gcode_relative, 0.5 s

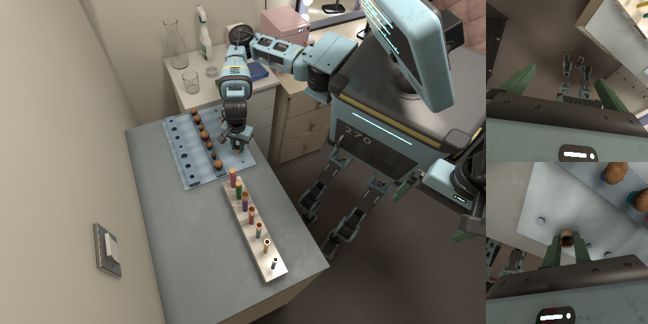R 326 -393 32, -1 0 -100, 33 -94 0, 23. L 362 180 342, 0 0 -100, 0 -100 0, 110. Base. Camera 758 58 818, -41 -40 -82, -69 73 -1

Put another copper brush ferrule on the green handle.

T1 G91 G1 X8.7 Y8.4 Z31.2 A0.0 B0.0 C0.0 S0.0
